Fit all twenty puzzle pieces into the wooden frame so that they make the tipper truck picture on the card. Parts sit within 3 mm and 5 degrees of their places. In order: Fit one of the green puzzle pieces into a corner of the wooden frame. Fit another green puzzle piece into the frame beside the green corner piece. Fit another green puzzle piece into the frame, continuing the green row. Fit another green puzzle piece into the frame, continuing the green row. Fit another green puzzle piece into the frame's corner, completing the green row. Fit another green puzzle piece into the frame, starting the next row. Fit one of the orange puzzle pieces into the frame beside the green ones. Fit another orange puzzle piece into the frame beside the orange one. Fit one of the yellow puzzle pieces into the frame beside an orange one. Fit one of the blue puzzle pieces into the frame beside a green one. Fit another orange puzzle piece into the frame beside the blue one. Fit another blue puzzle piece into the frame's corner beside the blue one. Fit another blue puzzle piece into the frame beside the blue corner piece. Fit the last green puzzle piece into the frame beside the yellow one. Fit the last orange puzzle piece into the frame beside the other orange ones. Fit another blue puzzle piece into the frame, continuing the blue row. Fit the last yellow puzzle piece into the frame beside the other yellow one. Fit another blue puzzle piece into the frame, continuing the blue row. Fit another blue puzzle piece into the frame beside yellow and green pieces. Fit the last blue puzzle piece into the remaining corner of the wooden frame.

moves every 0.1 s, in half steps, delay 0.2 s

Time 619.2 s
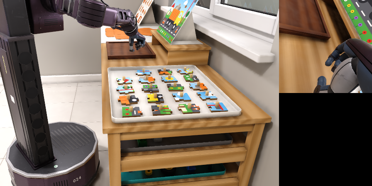C525 R499583539501600503559497581013t514521591i514557592m505537562r492534555l482533550e461528460

R551498395498528500500e449504477
R551500393498530500500e459502483
R551500393498532500500e465500486
R551500393498534500500e475500490
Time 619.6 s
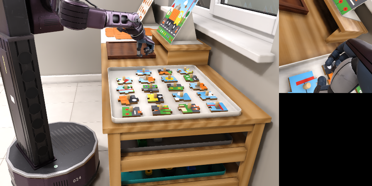C525 R510583517501600502574498568013t514521591i514557592m505537562r492534555l482533550e449528453

R549498393498534500500e478504493
R549498393498534500500e484506495
R547500393498536498500
R547500393498538498500
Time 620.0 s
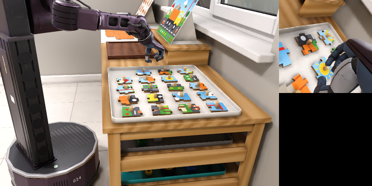C525 R520583495501600501587499549013t514521591i514557592m505537562r492534555l482533550e443529451

R545498391498540500500
R545498393498542500500
R543498392498544500500
R543498390498548500500e527506512
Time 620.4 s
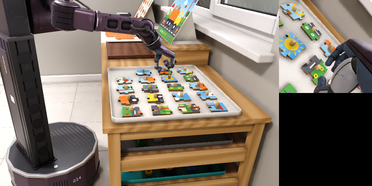C525 R529583473501600501597499524013t514521591i514557592m505537562r492534555l482533550e442529451

R539500390498552500500
R535500392498556500500
R529500394498560500500
R524500403498560500500
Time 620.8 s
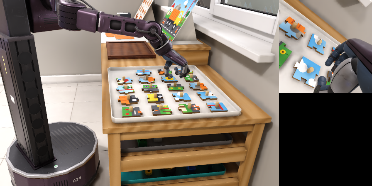C525 R537584450501600501600500491013t514521591i514557592m505537562r492534555l482533550e447529453

R517508423498554500500
R509520444498544500500
R506528468496530500500
R503528486496516500500
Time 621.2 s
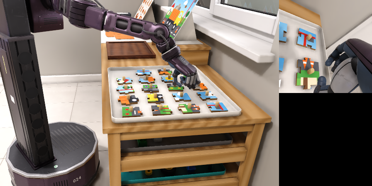C525 R542585432500600501589500454013t514521591i514557592m505537562r492534555l482533550e455528456

R500518498498506500500
hold
hold
hold
